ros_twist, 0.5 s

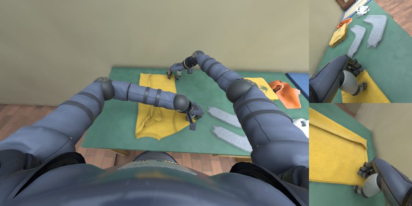R 682 -104 817, 1 5 -100, 30 95 5, 30, tips 15 24 125, 21 69 125, 4 69 125, -12 70 121, -28 72 109. L 366 -199 819, 0 -3 -100, -31 95 -3, 29, tips 15 -25 124, 21 -69 125, 4 -69 125, -13 -70 122, -28 -72 110. Base. Head 3 58. Camera 119 3 1369, 53 3 -85, 5 -100 0

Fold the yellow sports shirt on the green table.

right_twist: {linear: {x: 0.001, y: 0.001, z: -0.008}, angular: {x: 0.00, y: 0.00, z: 0.01}}
right_gripper: {position: 0.030}
right_thumb: {thumb_x: -0.002, thumb_y: 0.000, thumb_z: 0.000}
right_index: {index_x: 0.000, index_y: 0.000, index_z: 0.000}
right_middle: {middle_x: 0.000, middle_y: 0.000, middle_z: 0.000}
right_ring: {ring_x: 0.000, ring_y: 0.000, ring_z: 0.000}
right_little: {little_x: 0.000, little_y: 0.000, little_z: 0.000}
left_twist: {linear: {x: 0.001, y: 0.000, z: -0.009}, angular: {x: 0.00, y: 0.00, z: 0.00}}
left_gripper: {position: 0.029}
left_thumb: {thumb_x: 0.000, thumb_y: 0.000, thumb_z: 0.000}
left_index: {index_x: 0.000, index_y: 0.000, index_z: 0.000}
left_middle: {middle_x: 0.000, middle_y: 0.000, middle_z: 0.000}
left_ring: {ring_x: 0.000, ring_y: 0.000, ring_z: 0.000}
left_little: {little_x: 0.000, little_y: 0.000, little_z: 0.000}
cmd_vel: {linear: {x: 0.000, y: 0.000}, angular: {z: 0.000}}
head: {pan: 0.00, tilt: 0.00}
